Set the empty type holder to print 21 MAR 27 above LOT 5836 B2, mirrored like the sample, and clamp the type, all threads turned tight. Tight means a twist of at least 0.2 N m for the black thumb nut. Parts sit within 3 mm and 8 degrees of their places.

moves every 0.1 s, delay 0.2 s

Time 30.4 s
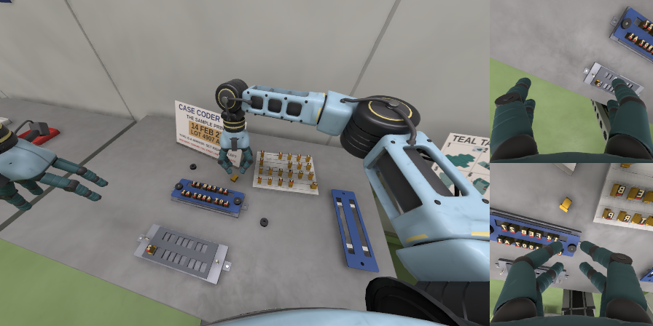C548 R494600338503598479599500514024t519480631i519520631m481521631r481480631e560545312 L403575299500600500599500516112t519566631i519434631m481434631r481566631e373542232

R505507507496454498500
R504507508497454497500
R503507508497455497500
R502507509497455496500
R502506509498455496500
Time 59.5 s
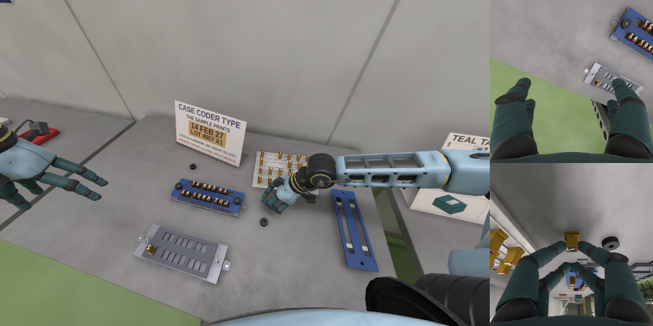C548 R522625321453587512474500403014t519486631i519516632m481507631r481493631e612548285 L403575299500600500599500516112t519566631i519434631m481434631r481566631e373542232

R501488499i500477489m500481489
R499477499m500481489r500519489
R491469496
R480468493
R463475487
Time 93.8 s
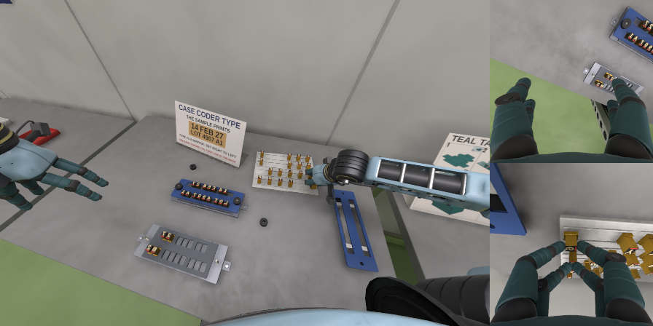C548 R567622341503588548400500507014t519484631i519515632m481508631r481494631e622553268 L403575299500600500599500516112t519566631i519434631m481434631r481566631e373542232

Rt500514494i500477489m500481488r500520488
Rt500515494i500477489m500480488r500521488
R500494499
R500485499
R496478498500499500500t500514494
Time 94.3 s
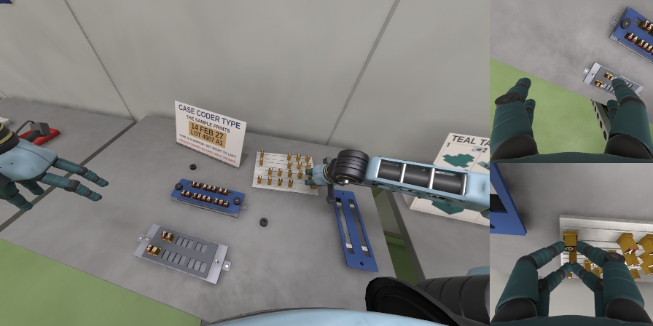C548 R567622341503588548400500507010t519486630i519512631m481506630r481495630e622553268 L403575299500600500599500516112t519566631i519434631m481434631r481566631e373542232

R489475495500496500500
R476478492500492500500
R459485487500488500500e492492519 Le501500501
R446491484500484500500e488490529
R440496481500482500500e481489536
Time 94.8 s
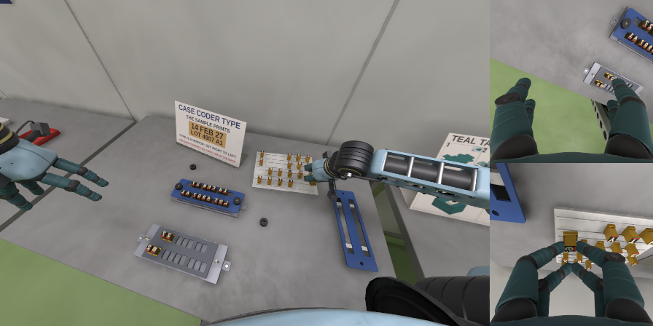C548 R559614339499588548400500499010t519486630i519512631m481506630r481495630e621552269 L403575299500600500599500516112t519566631i519434631m481434631r481566631e373542232

R438498479500481500500e478490538
R438499478500481500500e474491540
R438500477500481501500e470491540
R438500476500481501500
R438500475500481501500
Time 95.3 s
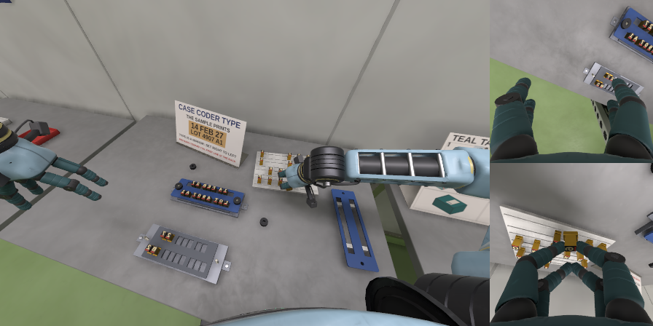C548 R533612332488588547404501473010t519486630i519512631m481506630r481495630e612547285 L403575299500600500599500516112t519566631i519434631m481434631r481566631e373542232

R438499474500480501500
R439499473499480501500e456495534
R439499472499480501500e451494532
R440499471500481501500
R441499470500481501500
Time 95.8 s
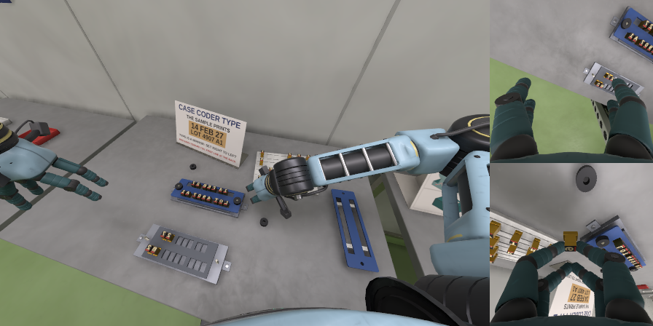C548 R507612321475588541415500447010t519486630i519512631m481506630r481495630e594545301 L403575299500600500599500516112t519566631i519434631m481434631r481566631e373542232

R441500469500481501500e447501521
R442500468500480501500e447501517
R442499467500480501500e445501513
R443499466500480501500e445502509
R444499465500481501500e447503506
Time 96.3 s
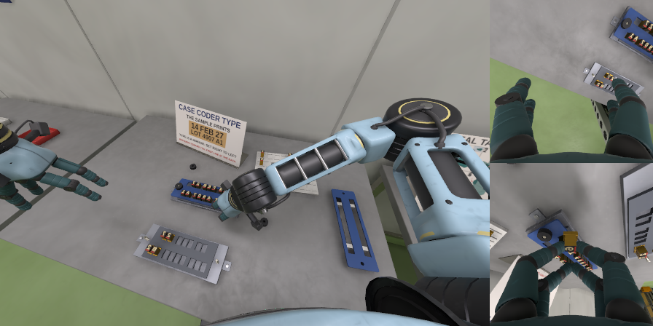C548 R481613309465588532433501426010t519486630i519512631m481506630r481495630e572544311 L403575299500600500599500516112t519566631i519434631m481434631r481566631e373542232

R445499464499481501500e445504501
R445499463499481501500
R445499462500480501500
R448499463500481501500
R452500465500483501500
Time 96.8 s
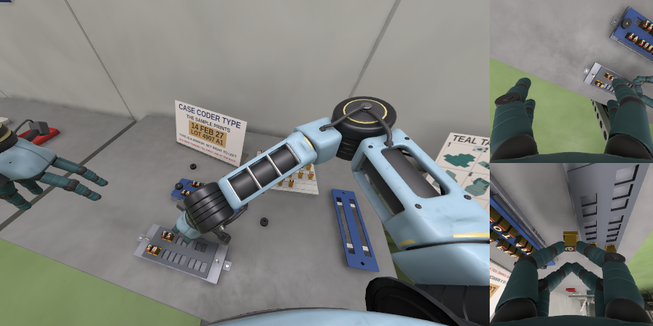C548 R457612294458588521456500410010t519486630i519512631m481506630r481495630e549545312 L403575299500600500599500516112t519566631i519434631m481434631r481566631e373542232

R460501471500486501500e463505490
R470503478500489501500
R482503487500493501500
R491502494
hold
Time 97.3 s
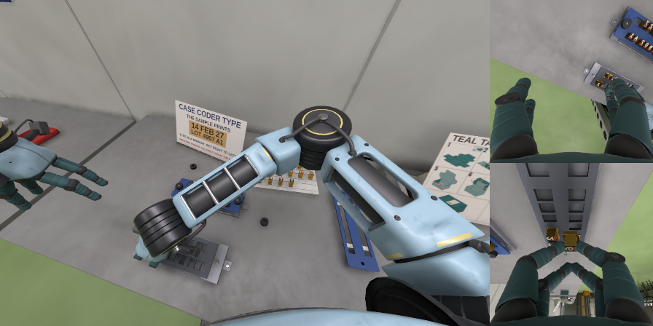C548 R441614282454588512475500403010t519486630i519512631m481506630r481495630e534548308 L403575299500600500599500516112t519566631i519434631m481434631r481566631e374542232

R500500499
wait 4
R502499499
hold
Rt500515494i500479490
hold
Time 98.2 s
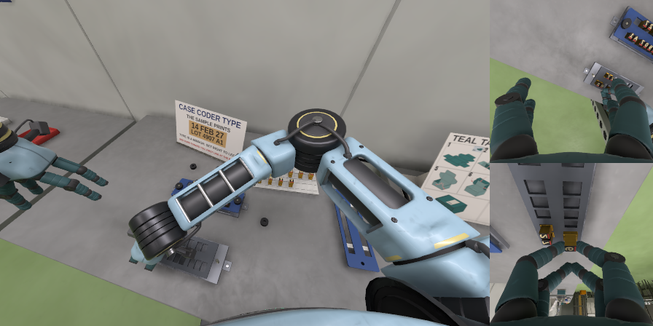C548 R440614282454588512476500403010t519486630i519512631m481506630r481495630e533548308 L403575299500600500599500516112t519566631i519434631m481434631r481566631e373542232

hold
R502504500499500501500
R502510500498500501500
R502514499
R502514499
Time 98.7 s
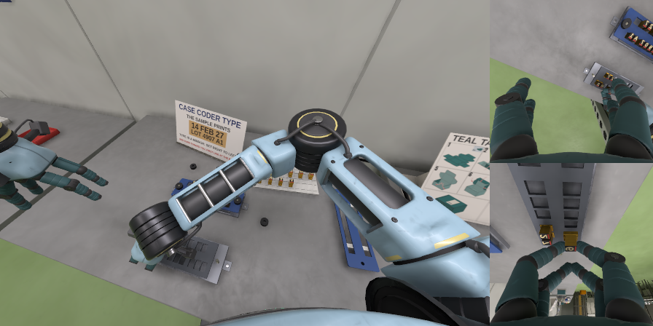C548 R440614282453588512476500403010t519486630i519512631m481506630r481495630e533548308 L403575299500600500599500516112t519566631i519434631m481434631r481566631e373542232

R501512499
R501509499
R501508499
R502506499
R501504499
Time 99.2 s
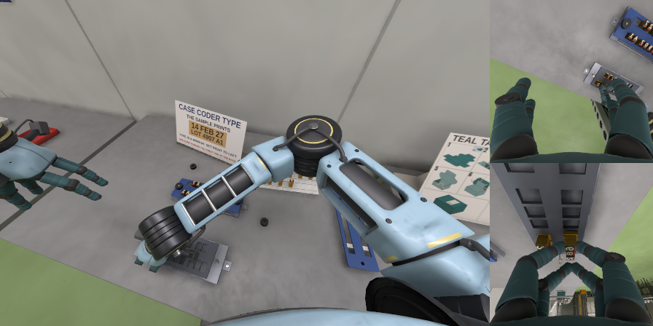C548 R440620282453588510476498403010t519486630i519512631m481506630r481495630e533552308 L403575299500600500599500516112t519566631i519434631m481434631r481566631e373542232

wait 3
Rt500507497i500489496m500490495r500511495
Rt500501500i500501500m500499500r500499500
Rt500498500i500502500m500502500r500498500
Rt500496500i500504500m500504500r500496500
Rt500492500i500506500m500511500r500488500
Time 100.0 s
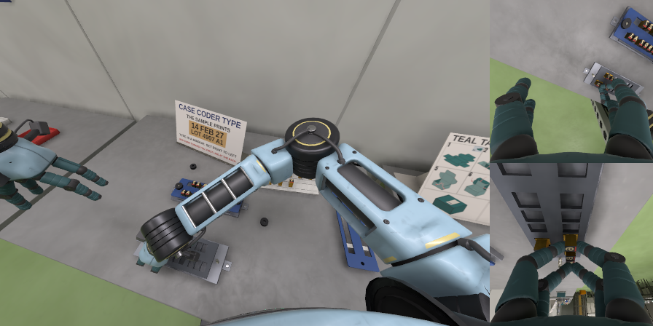C548 R440621282453588510476498403012t519485630i519514631m481507631r481494631e533553308 L403575299500600500599500516112t519566631i519434631m481434631r481566631e373542232

Rt500492500i500506499m500511500r500488500
Rt500497500i500504499r500490500
Rt500501500m500505500
R502498500r500497500
hold
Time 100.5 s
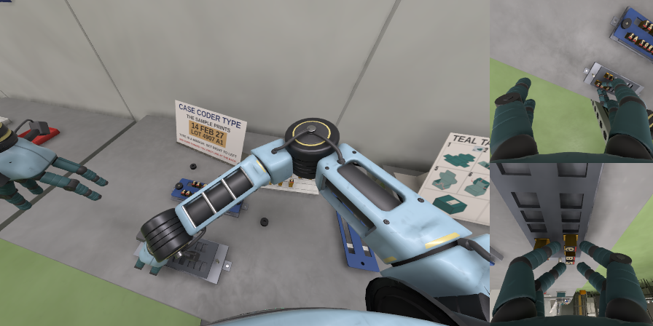C548 R440622282453588510476498403026t519478630i519520631m481518631r481482631e533553308 L403575299500600500599500516112t519566631i519434631m481434631r481566631e373542232

R501497499
R501496499
R501492499
R501489499
R504486501
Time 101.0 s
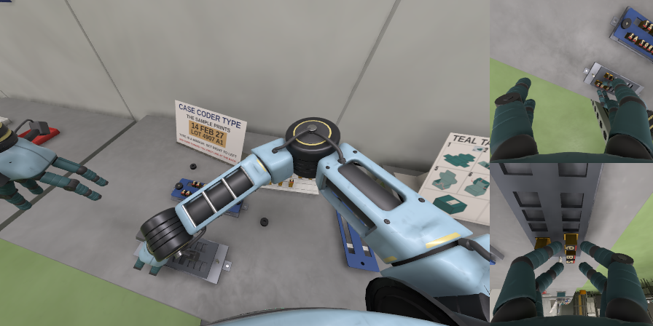C548 R440621282453588510476498403025t519480630i519521630m481520631r481480631e533552308 L403575299500600500599500516112t519566631i519434631m481434631r481566631e373542232

R508484505e509488503
R518485513
R531489523500499500500
R543494532
R550497537500499500500e558493510
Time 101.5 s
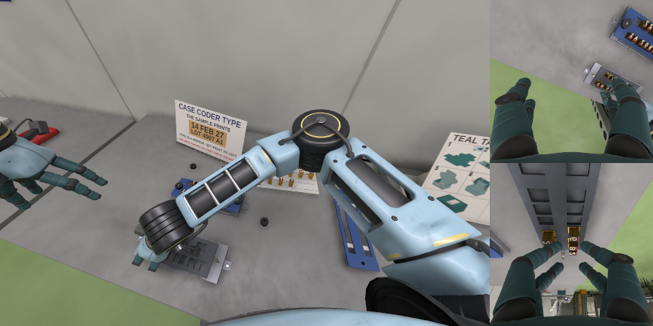C548 R444614285453588510476498403025t519480630i519521630m481520631r481480631e540547310 L403574299500600500599500516112t519566631i519434631m481434631r481566631e374542232

R553499539500499500500e561493506
R553500539e561493501
R553501539500498499500
R553501540
R553500541501499499500
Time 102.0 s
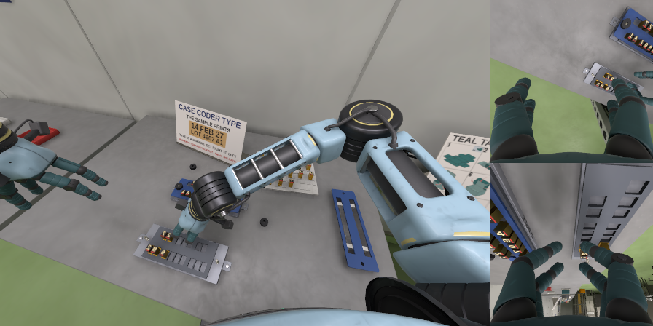C548 R464614300452587509477498403025t519480630i519521630m481520631r481480631e565546312 L403575299500600500599500516112t519566631i519434631m481434631r481566631e373542232

R554500540501499500500
R554500540e552499481
R553500539e545499480
R553500540500499499500
R552500540501499499500
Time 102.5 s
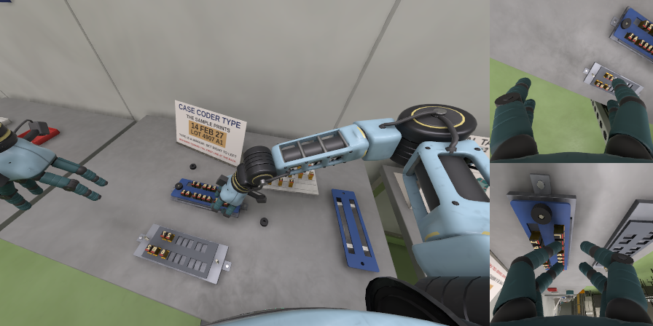C548 R484614316452587509479499402025t519480630i519521630m481520631r481480631e585546307 L403575299500600500599500516112t519566631i519434631m481434631r481566631e373542232

R553501540
R553500540501499500500
R551501538
R546502535500498500500
R538504528
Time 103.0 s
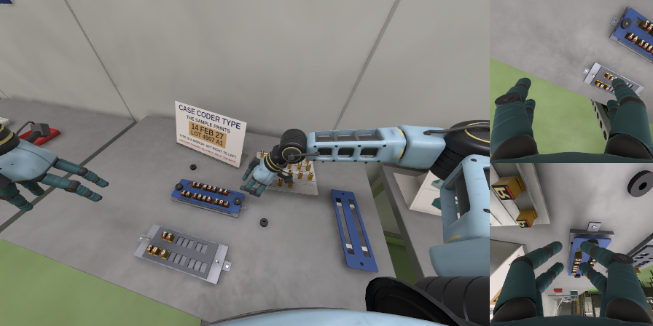C548 R509615334452587509481499402025t519480630i519521630m481520631r481480631e603549295 L403576299500600500599500516112t519566631i519434631m481434631r481566631e373542232

R528506521501499499500
R517508513
R509510506
R503511501
R501512499
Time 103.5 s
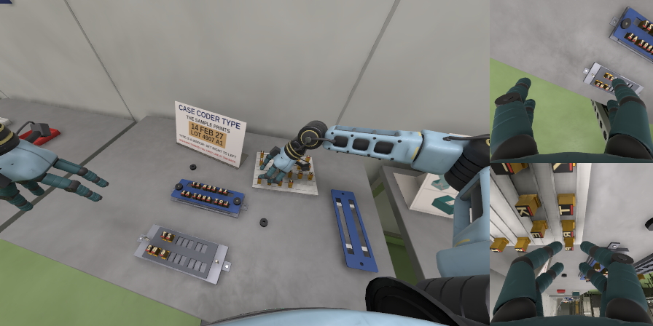C548 R522617344452587508482500402025t519480630i519521630m481520631r481480631e606551292 L403576299500600500599500516112t519566631i519434631m481434631r481566631e373542232

R500511499
R500510499
R500507499
hold
hold
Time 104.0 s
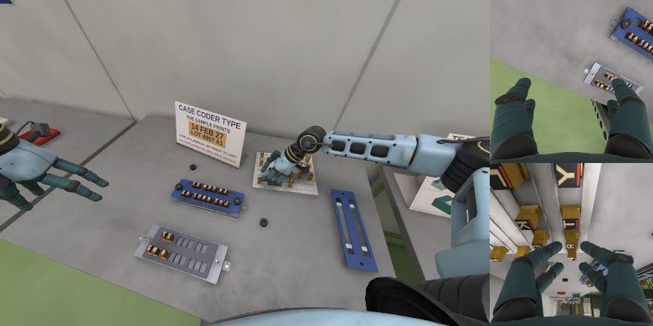C548 R522622345452587508482500402025t519480630i519521630m481520631r481480631e605553293 L403576299500600500599500516112t519566631i519434631m481434631r481566631e373542232

hold
Rt500504500i500496500m500496500r500504500
hold
Rm500496500r500504500
Rt500504500i500497500m500496500r500504500
Ri500497500m500496500r500504500
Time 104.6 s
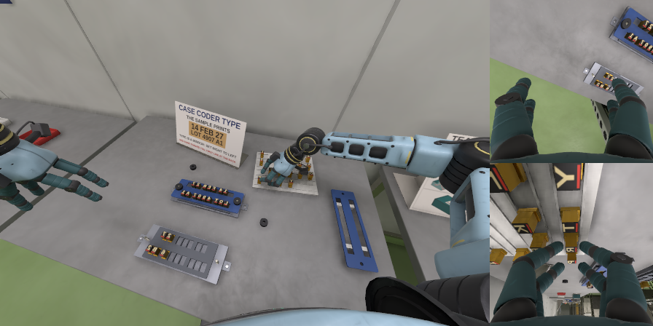C548 R522623345452588509482500402019t519483630i519518630m481517631r481483631e605553293 L403576299500600500599500516112t519566631i519434631m481434631r481566631e373542232

Rt500504500i500497500m500496500r500504500
Rt500501500i500497500m500496500r500504500
Rt500499500i500501500m500496500r500504500
Rm500496500r500504500
Rm500496500r500504500
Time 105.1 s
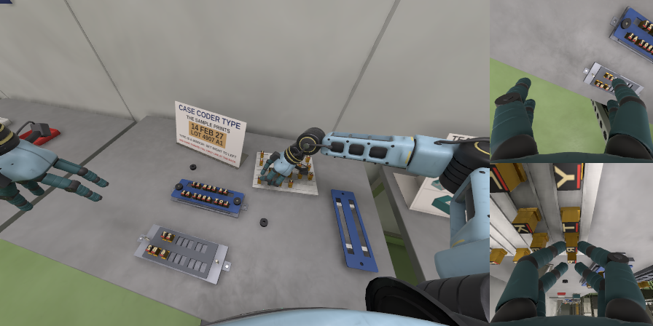C548 R522623345452587509482500402014t519486631i519516631m481512631r481488631e605553293 L403576299500600500599500516112t519566631i519434631m481434631r481566631e373542232

Rm500496500r500504500
Rm500496500r500504500
Ri500499500m500499500r500501500
Rt500506498i500491497m500492496r500509496
Rt500504500i500496500m500497500r500503500
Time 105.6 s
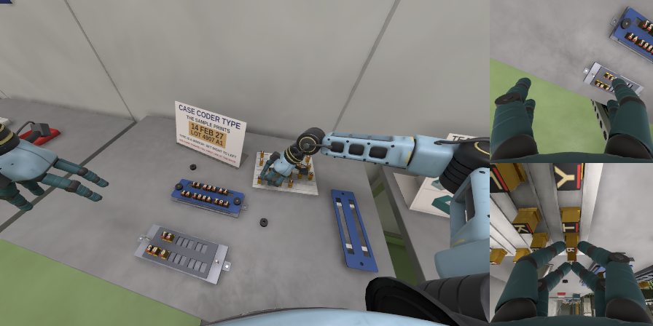C548 R522623345452587509482500402013t519486630i519515630m481506631r481494631e605553293 L403576299500600500599500516112t519566631i519434631m481434631r481566631e373542232

Rt500500501i500501500m500499500r500501500
Rt500504498i500493497m500491496r500508496
Rt500510496i500483493m500483491r500517491
R501498499t500513494i500478490m500478487r500522487
R501491499
R500482498t500513494
R495476495r500521488
